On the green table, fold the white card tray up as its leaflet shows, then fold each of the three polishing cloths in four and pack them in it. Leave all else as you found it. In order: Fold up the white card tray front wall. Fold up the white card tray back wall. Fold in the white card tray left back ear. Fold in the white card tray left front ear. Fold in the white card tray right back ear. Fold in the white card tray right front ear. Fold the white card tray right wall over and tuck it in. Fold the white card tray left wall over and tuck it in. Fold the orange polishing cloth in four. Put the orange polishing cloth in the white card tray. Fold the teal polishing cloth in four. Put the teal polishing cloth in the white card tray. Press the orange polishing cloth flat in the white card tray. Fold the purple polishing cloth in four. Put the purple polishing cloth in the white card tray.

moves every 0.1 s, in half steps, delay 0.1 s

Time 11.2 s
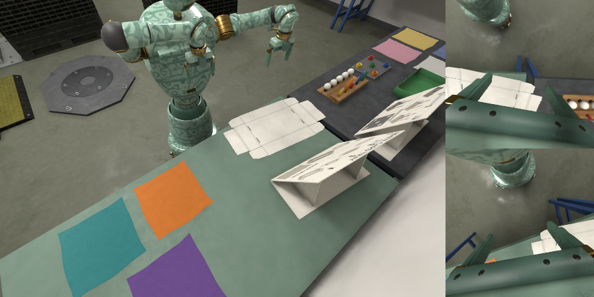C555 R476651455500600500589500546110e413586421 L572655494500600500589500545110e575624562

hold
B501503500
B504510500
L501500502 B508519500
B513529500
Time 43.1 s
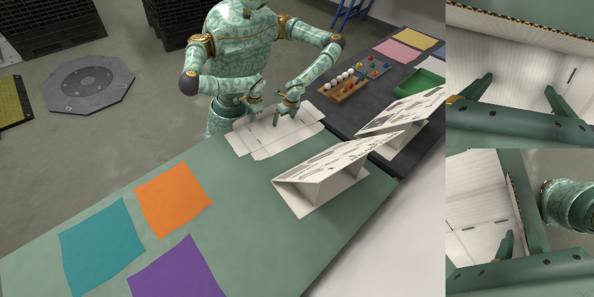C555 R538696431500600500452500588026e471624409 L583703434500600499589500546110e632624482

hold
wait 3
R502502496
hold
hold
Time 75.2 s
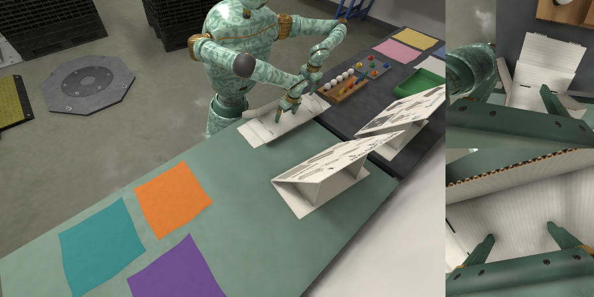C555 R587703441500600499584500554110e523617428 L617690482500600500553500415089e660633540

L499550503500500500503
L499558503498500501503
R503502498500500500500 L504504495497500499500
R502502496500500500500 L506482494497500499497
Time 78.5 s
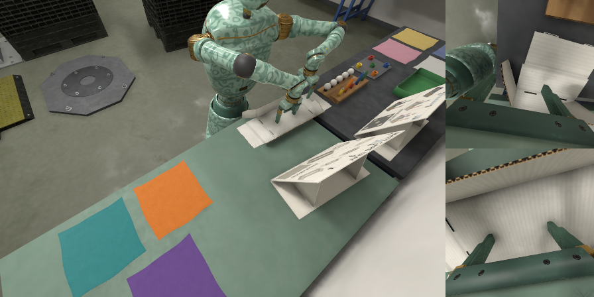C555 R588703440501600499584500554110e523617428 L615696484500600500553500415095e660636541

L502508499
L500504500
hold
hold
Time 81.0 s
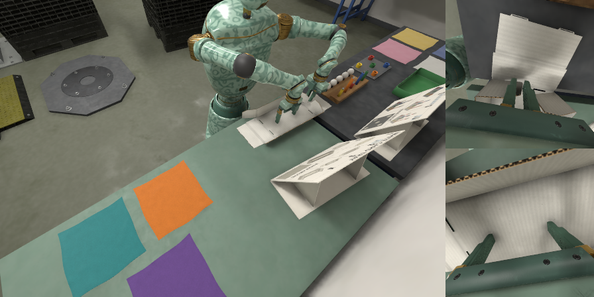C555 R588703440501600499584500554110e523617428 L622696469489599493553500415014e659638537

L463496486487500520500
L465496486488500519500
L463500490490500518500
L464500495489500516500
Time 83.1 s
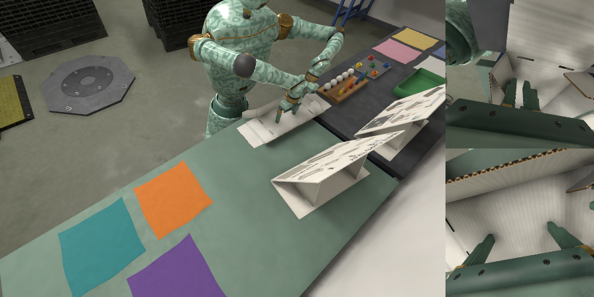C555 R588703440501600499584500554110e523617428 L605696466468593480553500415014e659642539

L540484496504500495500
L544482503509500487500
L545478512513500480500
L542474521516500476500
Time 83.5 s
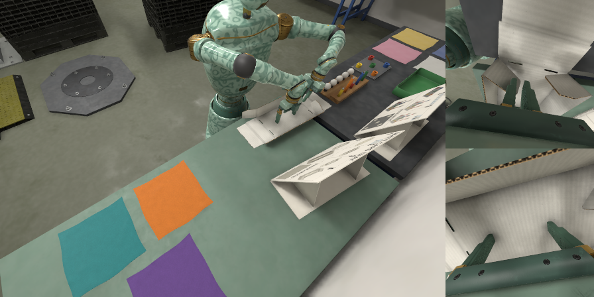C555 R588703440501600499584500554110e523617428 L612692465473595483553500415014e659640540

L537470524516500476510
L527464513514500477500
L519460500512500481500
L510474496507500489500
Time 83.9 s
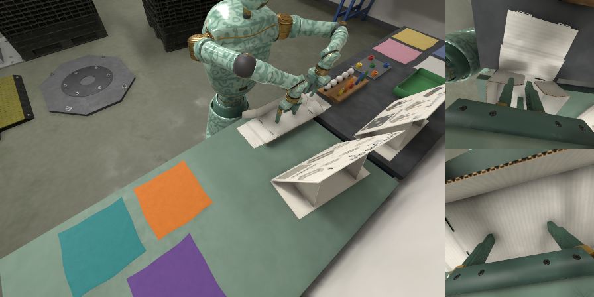C555 R588703440501600499584500554110e523617428 L620686469489599492553499415024e660634537

L503492498
L502500499502500499500
hold
hold
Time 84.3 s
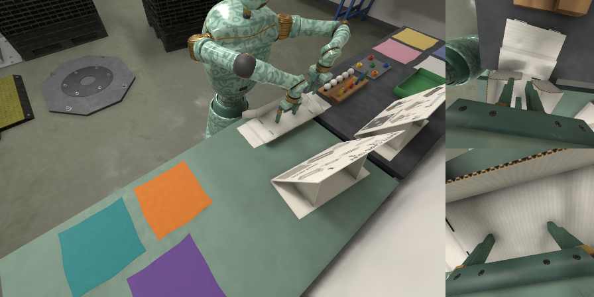C555 R588703440501600499584500554110e523617428 L621682469494600496553499415024e660632534

L500502500
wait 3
R498506501 L498500494
R498490501501498502497 L499500487502500499506
R497468502 L495500482e497490476
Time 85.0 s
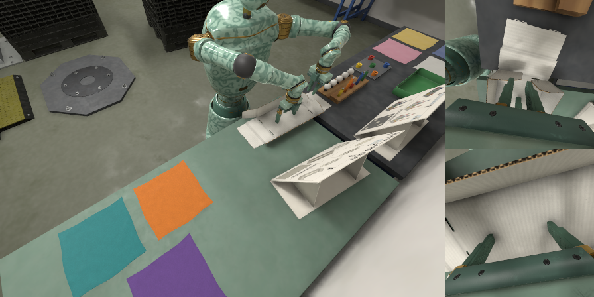C555 R588703440500600499584500554110e523617428 L621682469494600496553499415024e660632534

R496446505500498500497 L494498480502500499505
R495434503500496500500 L494496475501500497500
R496432500502494499500 L495498473501500497506
R492446495503488501500 L493500471501500497500
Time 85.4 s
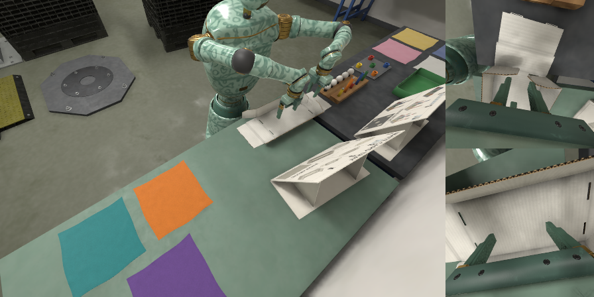C555 R587693441500600499583500556105e521611428 L621682464496600497553500415035e659631528

R486460490501482502495 L492500469501500497505
R483478485500476500500 L492498469501500497500
R478490481500472500500 L495498470502500496505
R477496479500470500500 L495500470
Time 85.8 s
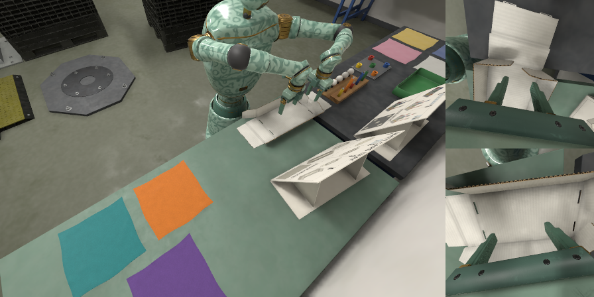C555 R585684439500600500575500566100e517607426 L619682457497600498553500415046e657630521

R479494478500472500495 L493500471501500497505
R479494478500472500500 L492498472
R477494479500470500497 L492498472502500499503
R477496479500470500500 L492498469
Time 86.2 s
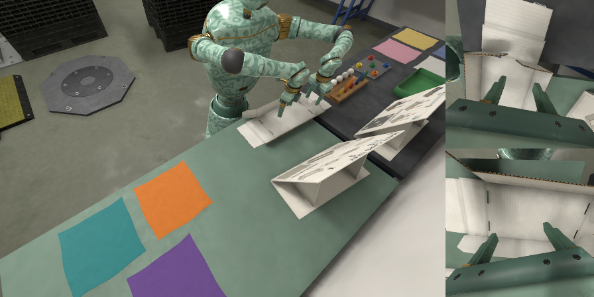C555 R580683434500600500559500580095e511608422 L618682451499600499553500415056e655629513

R479496478501472502500 L492500469502500499503
R479494478500470500500 L492500472501500502500
R477494479500470500495 L492498472501500502503
R477494479500472500500 L491498470501500502500
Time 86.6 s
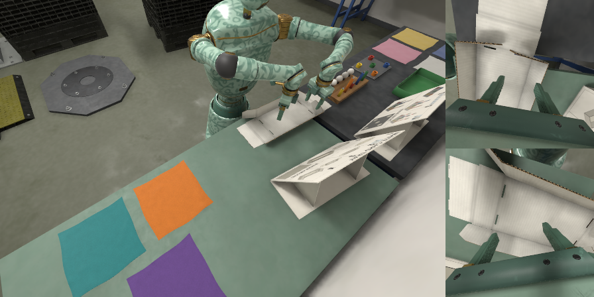C555 R576682429500600501539499592092e505610418 L616682444499600501553502415062e652629507

R479494478500472500500 L491500470501500502503
R478496476498470501500 L492500472501500502500
R478498476498470501495 L492500472503500501503
R479498475500470500500 L491502475
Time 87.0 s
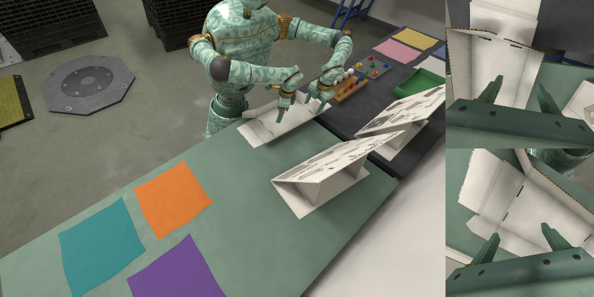C555 R571681424500600500518500598087e500612415 L615682438498600503553504415068e649629501

R480500472500470500500 L493506478
R482500471500472500500 L495512484500500500500
R482500471500472500495 L495516489
R481502470500472500500 L497522492
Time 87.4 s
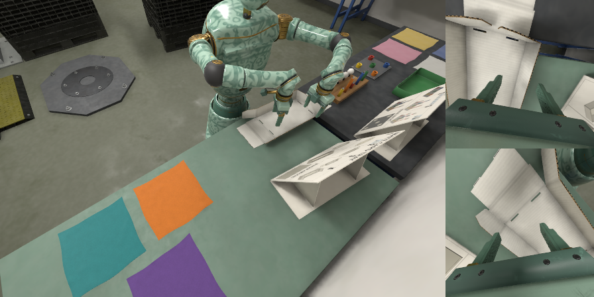C555 R567681418500600500496500600082e495615413 L613683433498600504553505415071e645630496

R482502471500470500500 L498526497
R482502471500470500500 L497528499
R480500472500472500496 L498530501
R480500472500472500500e481506496 L498530501
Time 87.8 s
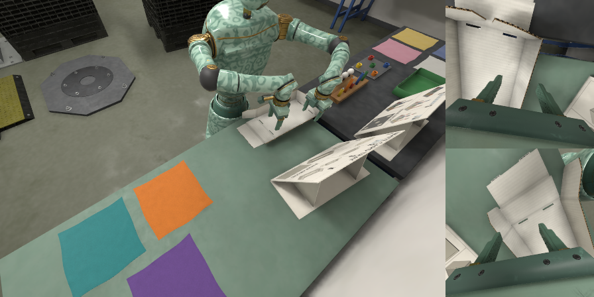C555 R563681411500600501474499596077e490619411 L613689432497600504553505415071e645634495

R483502473500470500500 L499530503
R485502476500474500500 L499526503
R487500480500480500497 L499522503
R489498483499486498500 L501514502
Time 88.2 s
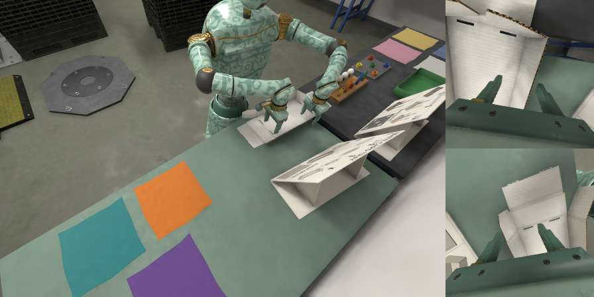C555 R559682405500600501454499589073e487621410 L613696432497600504553505415071e644637495

R491498489499490498500 L501510502
R495500496498494501500
L498500501
hold
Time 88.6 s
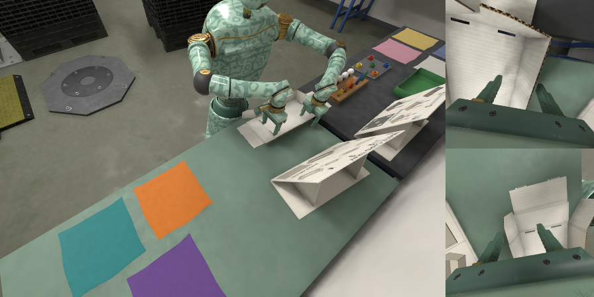C555 R557682403500600500447500585070e485622410 L613698432498600504553505415071e644639495

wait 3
L498498501
hold
hold
L499498503
hold
L499500503500500500474
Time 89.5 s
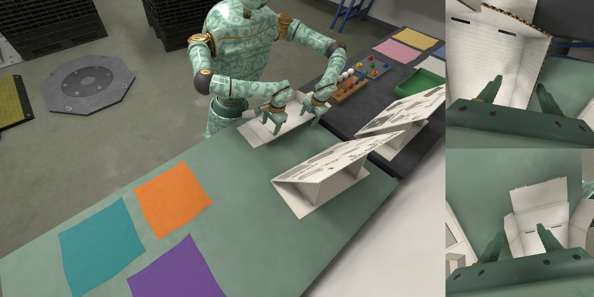C555 R557682403500600500447500585070e485622410 L612698432498600504553505415071e644639495

hold
L498500504501500502467
L496500505
L495500508500500500479
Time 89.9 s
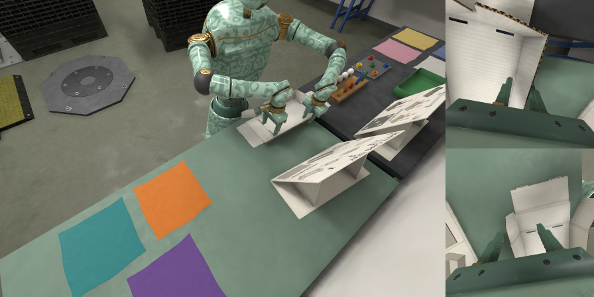C555 R557682403500600500447500585070e485622410 L612698432497600504553505415021e644639495

hold
L499504506
hold
L499502503
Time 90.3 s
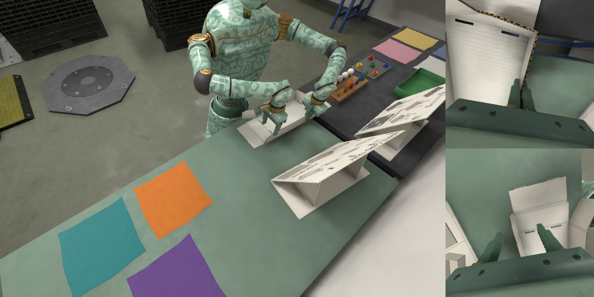C555 R557682403500600500447500585070e485622410 L612698433497600504553505415002e645639496

hold
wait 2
R498506501
R499514503 L498504501
R499524503
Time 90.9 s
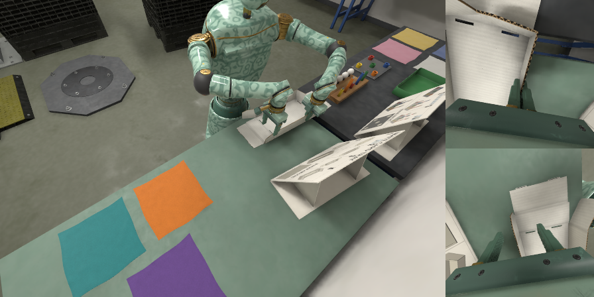C555 R557682403500600500447500585070e485622410 L612698434497600504553506415002e645639496

R499532503 L498506501
R497540502 L500508500
R497542502
R498538501 L500510500
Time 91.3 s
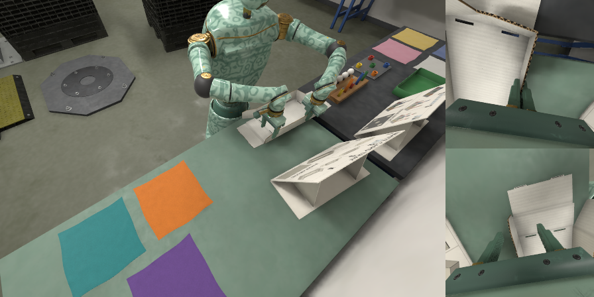C555 R557689403499600500447500585070e485627409 L612698434497600504553506415002e645639496

R500530500 L498512501
R498522501
R499516503501500497500
R500508500
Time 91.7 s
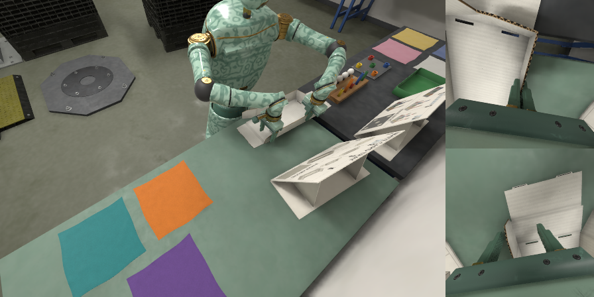C555 R556696404499600500447500585070e485631409 L612698434497600504553505415002e645639496

R500502500500500500500
hold
hold
hold
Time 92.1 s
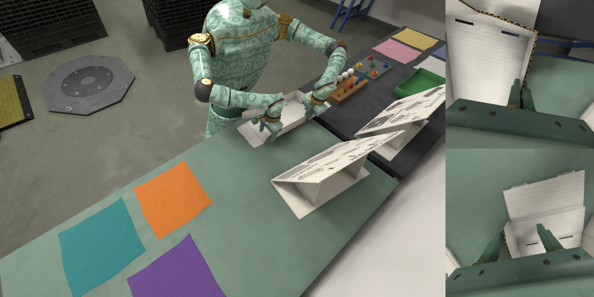C555 R556697404500600500447500585070e484632409 L612698434497600504553505415002e645639496

hold
R501500497
hold
R502500499
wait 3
R492500510
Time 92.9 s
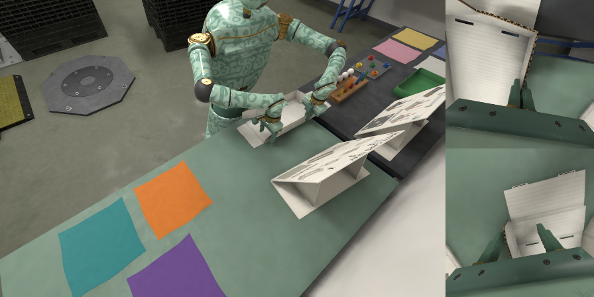C555 R557697403500600500447500585070e485632409 L612698434497600504553505415002e645639496

R482498521
R479498523
R482498523
R485498529
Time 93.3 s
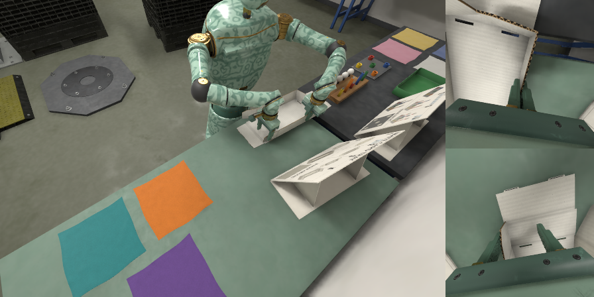C555 R553697407500600500447500585070e482631409 L612698434497600504553505415002e645639496

R488498534
R493498538
R497498540502500499500
R505498542506500491500
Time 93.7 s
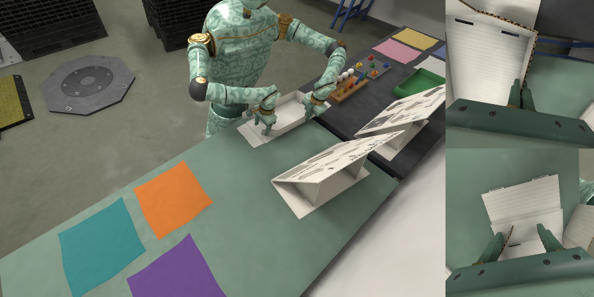C555 R551697415501600500447500585070e479630409 L612698434497600504553505415002e645639496

R512498542511500484500
R522500538513500480500
R527500535515500479500
R530500528515500479500
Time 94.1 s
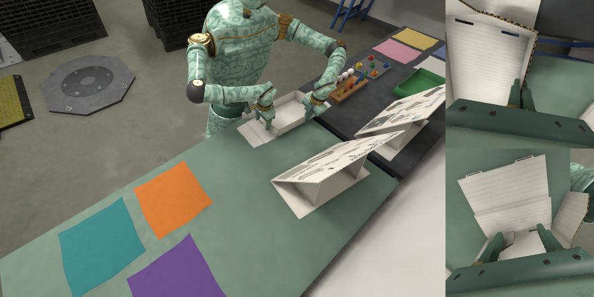C555 R555696424513599507447500585070e477633409 L612698434497600504553505415002e645639496

R533500522513500480500
R536500515513498480500
R537500510512498481500
R538500504508500486500
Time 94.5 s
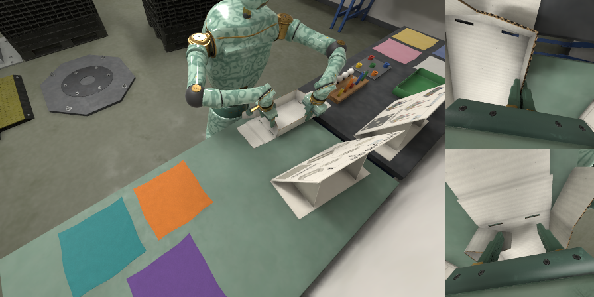C555 R562696428527595517446500584070e475638409 L612698434497600504553505415002e645639496

R538500500505500492500
R533502496502500496500
R526502493
R519500493
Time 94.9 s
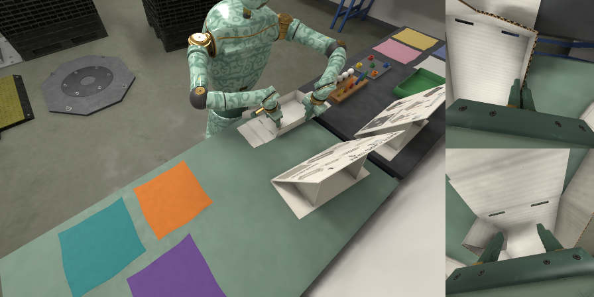C555 R569697428532593520446500584070e479642409 L612698434497600504553505415002e645639496

R513500494
R507500496
hold
hold
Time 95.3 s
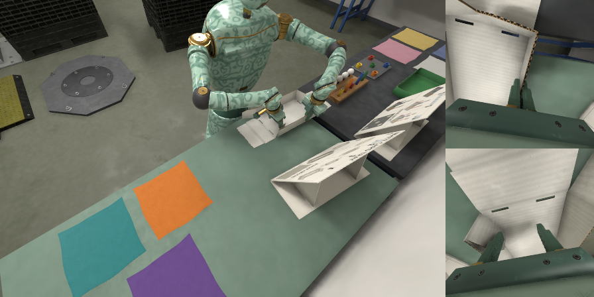C555 R571697427532593520446500584070e481642410 L612698434497600504553505415002e645639496

hold
hold
R492498503
R482496505
R469492508499500503500
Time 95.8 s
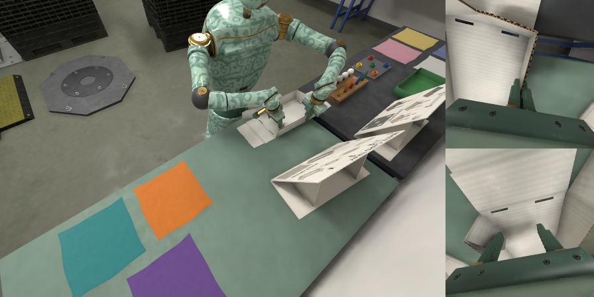C555 R570696427532593520446500584070e481642410 L612698434497600504553505415002e645639496

R462488507497500507504
R456482502493500511500
R454480494489500516509
R456478487488500519500
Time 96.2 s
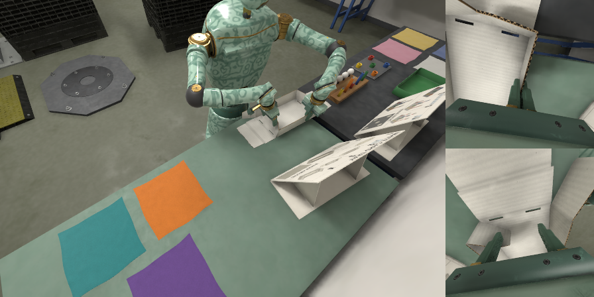C555 R562693428527595516447501585079e475638409 L612698434497600504553505415002e645639496

R462478484490500521506
R466478488488500522500
R467476497488500522506
R469476510488500522500
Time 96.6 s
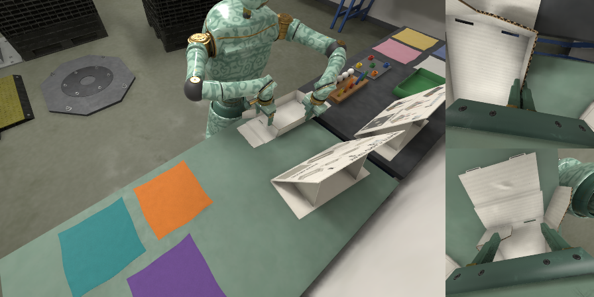C555 R553688425513599507447500585090e475630409 L612698434497600504553505415002e645639496

R469478522488498519500
R471484533492498514500
R470492538495500508503
R471498537
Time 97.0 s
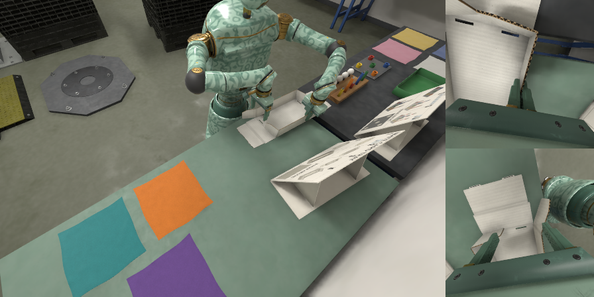C555 R547684431501600500446500584094e477621409 L612698434497600504553505415002e645639496

R477500531
R484500524
R489500516501500502500
R494500509
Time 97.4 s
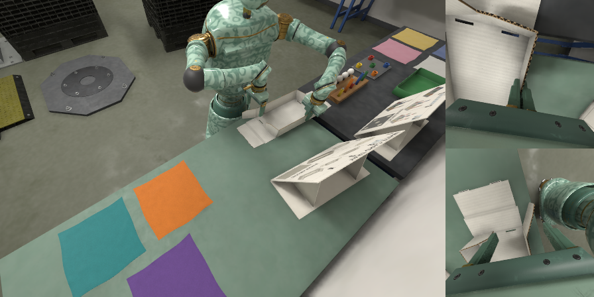C555 R542684437501600500447501585094e476619409 L612698434497600504553505415002e645639496

hold
hold
hold
R502510499
R501522497
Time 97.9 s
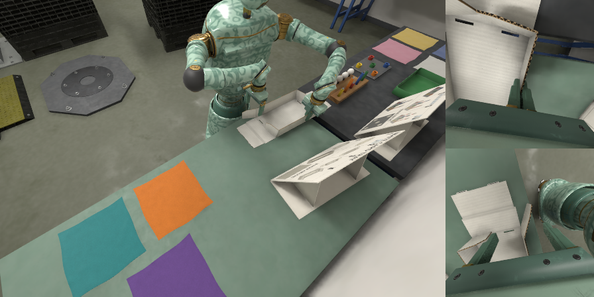C555 R542684438500600500447500585094e476618410 L612698434497600504553505415002e645639496

R501534497
R502540499
R500544500
R502540499
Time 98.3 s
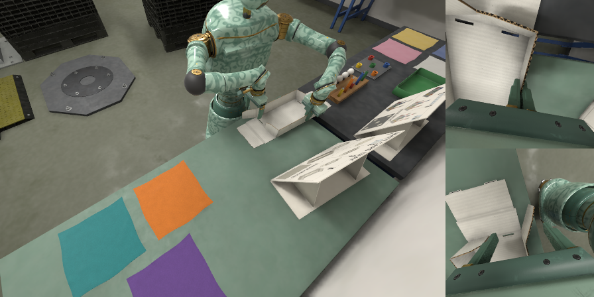C555 R542691438500600500446500584094e477623409 L612698434497600504553505415002e645639496

R501532494
R502522489500500500496
R499510477
R496498467500500500494
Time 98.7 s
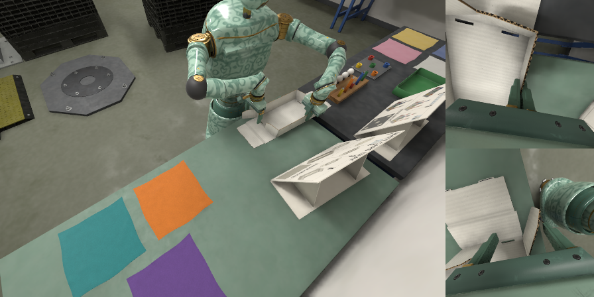C555 R542698437500600500446500584090e477628409 L612698434497600504553505415002e645639496

R494492464
R495494463500500500486
R499496465
R505498471500500500484
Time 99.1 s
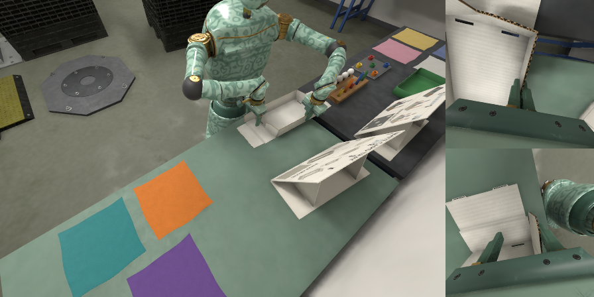C555 R541697429500600500446500584070e473628409 L612698434497600504553505415002e645639496

R509498477
R511500484499500498486
R517500489
R523498492500500500490
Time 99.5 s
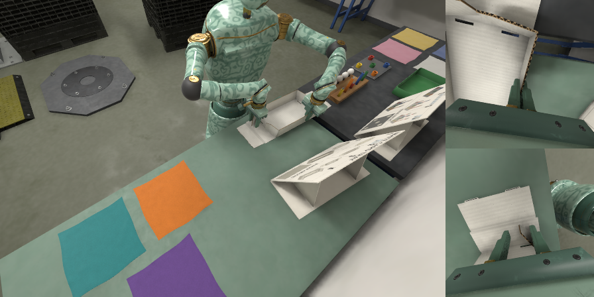C555 R543697424500600500446500584040e473629409 L612698434497600504553505415002e645639496

R528496496502500496500
R532496499505500490490
R533494507509500485500
R535492518513500480480
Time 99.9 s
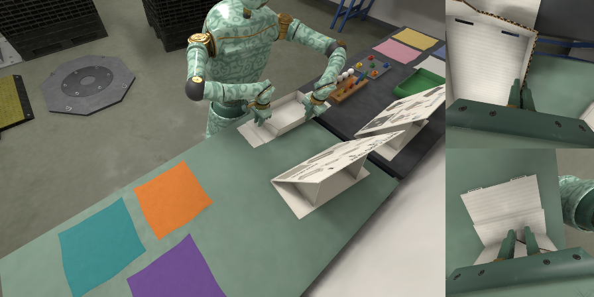C555 R548697423504600502446500584020e476630409 L612698434497600504553505415002e645639496

R530494528513500480500
R525496536513500480500 L502512499
R526496531513500480500
R526498526512500481500
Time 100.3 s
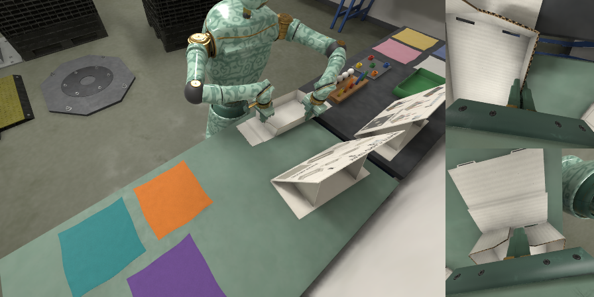C555 R555695429518598511446500584000e474634409 L611698434496600505552506415002e645639496

R526500526512500481500
R523502528511500484500
R515504528
R511504529502500496500
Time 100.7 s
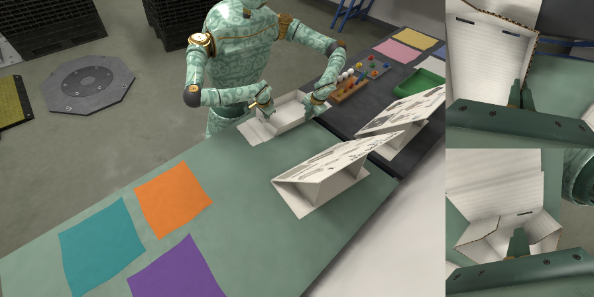C555 R560695434531593519446500584000e472639409 L611698434496600505552506415002e645639496

R505504527502500499500
R503504524
R500504519
R499502513
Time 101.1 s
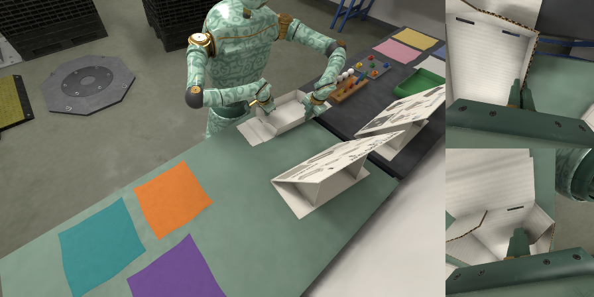C555 R562696440532593520446500584000e475640409 L611698434496600505552506415002e645639496

R500502507
hold
hold
hold
